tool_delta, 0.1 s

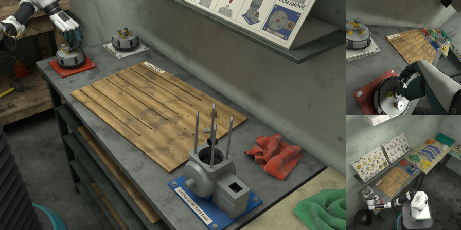R -408 657 1328, 0 100 1, 87 0 -49, 15, tips 14 31 125, 24 61 126, 6 62 125, -10 43 56, -22 42 51. Base. Camera 759, 0 61 79, 100 0 0

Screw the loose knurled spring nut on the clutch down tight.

R499499500500500452503t500499500i500503500m500501500r500500500l500500500 B500500500
